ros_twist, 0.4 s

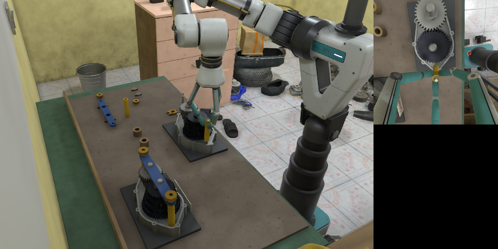R 423 -119 984, -1 0 -100, -78 62 0, 12, tips 0 -11 199, 11 7 199, -11 6 199. Base. Camera 912 560 1563, -42 -70 -57, -86 51 1

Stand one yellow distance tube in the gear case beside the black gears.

twist: {linear: {x: 0.002, y: 0.001, z: -0.016}, angular: {x: 0.01, y: -0.01, z: -0.02}}
gripper: {position: 0.000}
thumb: {thumb_x: 0.000, thumb_y: 0.000, thumb_z: 0.000}
index: {index_x: 0.000, index_y: 0.000, index_z: 0.000}
middle: {middle_x: -0.001, middle_y: 0.003, middle_z: 0.002}
cmd_vel: {linear: {x: 0.000, y: 0.000}, angular: {z: 0.000}}
